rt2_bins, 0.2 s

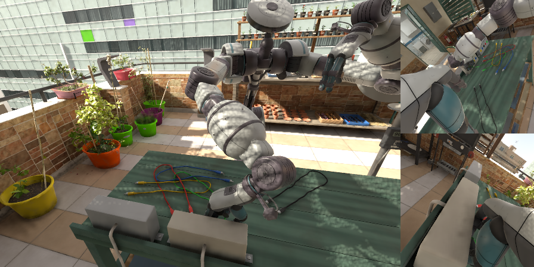R 873 -392 43, 3 -1 -100, -42 -91 0, 0, tips 21 46 132, 27 70 136, 9 56 78. L 584 73 394, 0 1 -100, -58 82 1, 119, tips 22 14 152, 30 -130 154, 6 -130 154. Base. Camera 1233 -474 568, -88 6 -47, 9 100 -4

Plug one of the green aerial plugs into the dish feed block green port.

0 128 128 128 128 128 128 255 128 128 128 128 128 128 128 128 128 128 128 128 128 128 128 0 128 128 128 128 128 128 128 128 128 128 128 128
